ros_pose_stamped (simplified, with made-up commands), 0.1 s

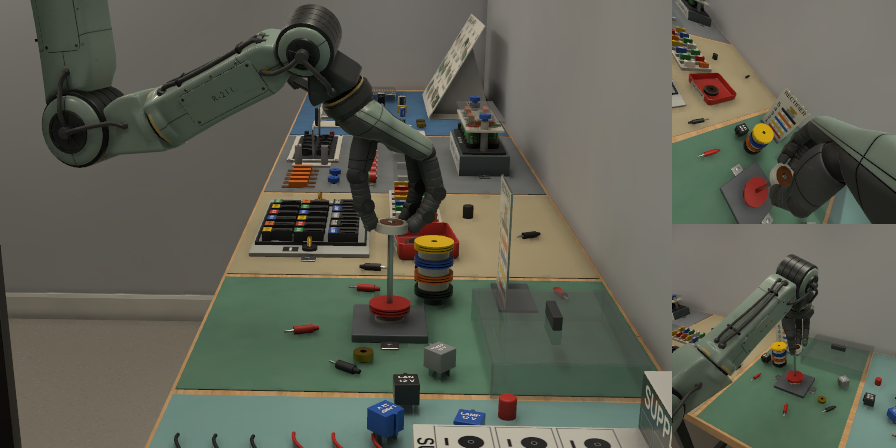R 495 -104 156, -4 -2 -100, 97 25 -4, 33, tips 19 33 148, 27 84 149, 5 86 150, -16 80 146. Camera 320 -1326 515, 8 95 -29, 100 -9 0
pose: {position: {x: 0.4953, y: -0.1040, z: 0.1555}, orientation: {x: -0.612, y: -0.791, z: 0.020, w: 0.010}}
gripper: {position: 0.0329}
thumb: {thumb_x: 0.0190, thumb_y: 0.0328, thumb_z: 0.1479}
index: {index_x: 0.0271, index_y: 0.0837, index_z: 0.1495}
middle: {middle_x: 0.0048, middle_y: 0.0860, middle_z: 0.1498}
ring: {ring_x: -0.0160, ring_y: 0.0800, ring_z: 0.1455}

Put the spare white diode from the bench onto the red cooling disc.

pose: {position: {x: 0.4948, y: -0.1039, z: 0.1454}, orientation: {x: -0.612, y: -0.791, z: 0.009, w: 0.002}}
gripper: {position: 0.0182}
thumb: {thumb_x: 0.0189, thumb_y: 0.0479, thumb_z: 0.1439}
index: {index_x: 0.0268, index_y: 0.0750, index_z: 0.1475}
middle: {middle_x: 0.0054, middle_y: 0.0790, middle_z: 0.1478}
